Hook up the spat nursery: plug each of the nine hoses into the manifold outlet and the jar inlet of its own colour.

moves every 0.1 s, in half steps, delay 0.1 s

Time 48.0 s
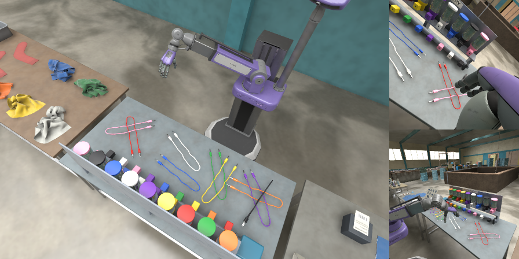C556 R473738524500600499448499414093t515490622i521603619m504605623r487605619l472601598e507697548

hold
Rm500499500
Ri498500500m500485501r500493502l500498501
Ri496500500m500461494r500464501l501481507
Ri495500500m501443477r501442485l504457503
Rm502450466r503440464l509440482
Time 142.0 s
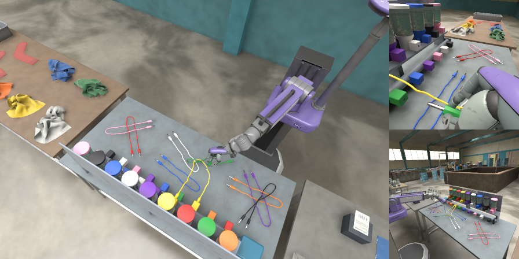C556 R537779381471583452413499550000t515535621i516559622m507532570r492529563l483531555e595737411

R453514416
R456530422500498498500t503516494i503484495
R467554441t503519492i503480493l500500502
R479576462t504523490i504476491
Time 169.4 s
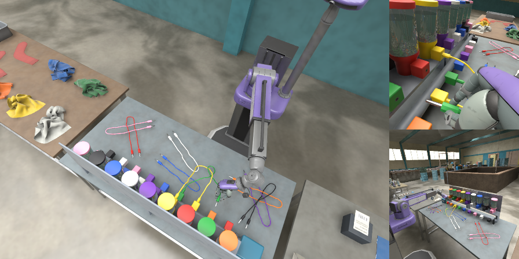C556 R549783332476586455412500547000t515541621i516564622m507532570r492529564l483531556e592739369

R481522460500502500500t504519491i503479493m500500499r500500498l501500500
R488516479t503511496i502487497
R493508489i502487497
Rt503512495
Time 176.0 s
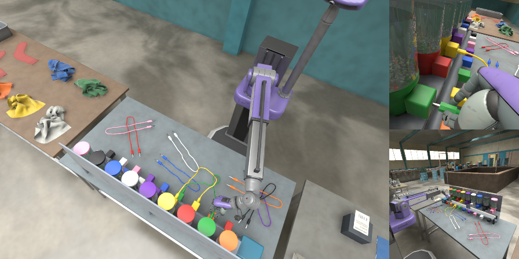C556 R542789316474589462417500556000t518538622i515565623m507532570r492529564l483531556e585743347

R504502524489490507500t498502499m500501505r500501503l500500505
R502500518492492505500t498502499i500501500m500501505r500501503l500500505
R499498510494496503500t498503499i500501500m500501505r500501503l500500505
R500498504496498502500t499504499i500499500
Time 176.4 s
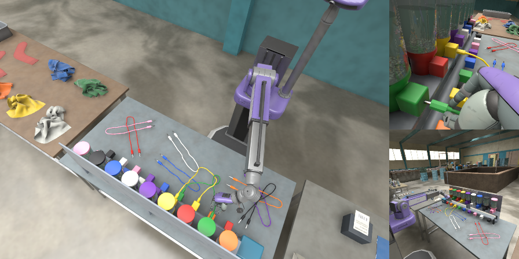C556 R543790320473584454414500551000t516538622i515564623m507533576r492530569l483531561e587746356

Rm500501503r500500502l500501503
Rl500501503
R498498504m499500503r500500501
R500498502
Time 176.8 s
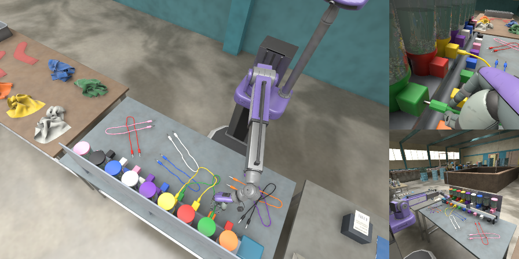C556 R543790320473583452413500550000t515540621i516563622m507534580r492530573l482531565e588746357

Rt500503500m500500502
Rr499500500l501500501
hold
Rt500503499i500499500
Rm500500501
hold
Rt500504499
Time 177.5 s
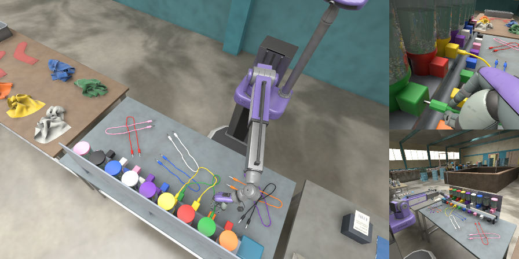C556 R543790320473583452413500550000t516540622i516562622m507535582r491530574l482531566e588746357

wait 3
Rt500506498i501497499m500500501r500500501l501500501
R496498500t501515494i502488497m500500499r500500499l501500500
R495500494502500500500t503524488i504478493m500499497r500499496l501500498
R493500489t503527486i504476491m500499496l502500496
R495500488t504529484i503474489m500499496r500499496l502500496
R495500484t504530484i503473488m500499496r500499496l501500496
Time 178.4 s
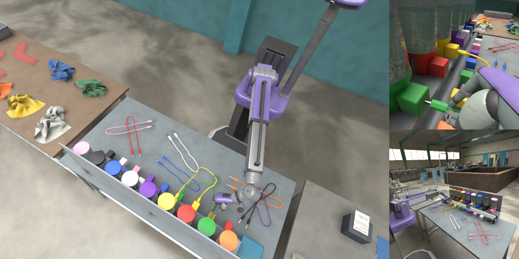C556 R543789319472584453413500550000t515542621i517559622m506535580r492529571l483531563e588747356

R496500480i504473489m500499496r500499496l501500496
R496502478m500499496r500499496
R494504479m500499496r500500496l500500497
R494504477
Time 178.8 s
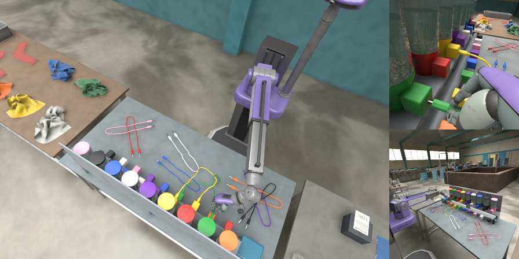C556 R543789318472584454414499551000t513544621i516561622m506536578r492528567l483531559e588746354

R492504477m501499496r500500497
R490504479
R487504483
R487502483
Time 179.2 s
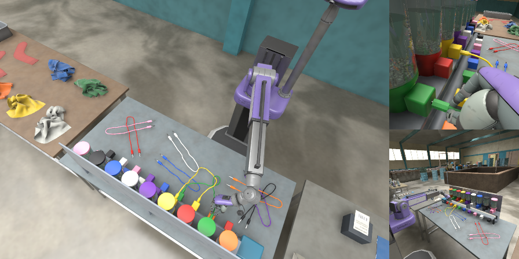C556 R543789316472584454414499551000t513544621i516561622m507535575r492528565l483531557e587747353

R490500481i505471488m500499497r500501498l501500500
R490502481
R492502481
hold
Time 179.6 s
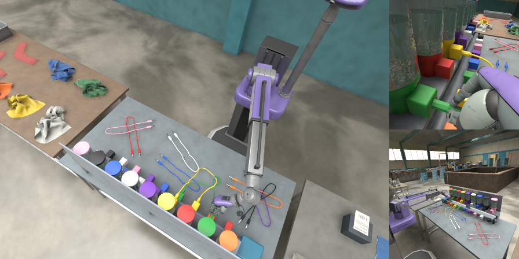C556 R542789316472584454414499551000t513544621i516561622m507535573r492529564l483531556e586746352

hold
R495502494500498500500t506524487i505473490m500499499r499500500l500500502
R493502491498496500500t504509495i502486496m500499505r499500506l501499505
R494500498t502491500i500501500m500499509l500500509
R498496506t502485501i499506501m500501508r499502511l500502512
